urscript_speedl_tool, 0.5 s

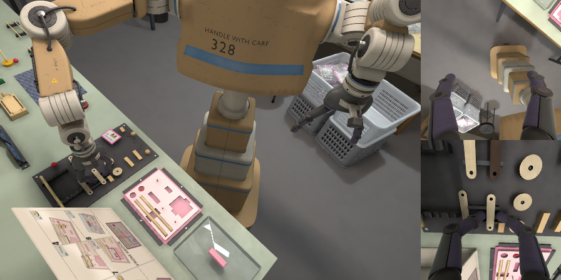R -300 738 402, 0 100 -1, 70 0 71, 19, tips 0 -18 146, 0 18 147. L 323 467 397, 0 100 0, -98 0 18, 126, tips 0 75 146, 0 -74 147. Base. Camera 757, 6 79 61, 100 -8 0

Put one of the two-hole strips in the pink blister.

speedl(in_tool([0.000, 0.000, 0.000, 0.00, 0.00, 0.00]), a=5) # right
rq_move(255) # right
set_thumb([0.000, 0.017, -0.003]) # right
set_index([0.000, -0.022, -0.006]) # right
speedl(in_tool([0.000, 0.000, 0.000, 0.00, 0.00, 0.00]), a=5) # left
rq_move(0) # left
set_thumb([0.000, 0.000, 0.000]) # left
set_index([0.000, 0.000, 0.000]) # left
set_base([0.000, 0.000, 0.000])
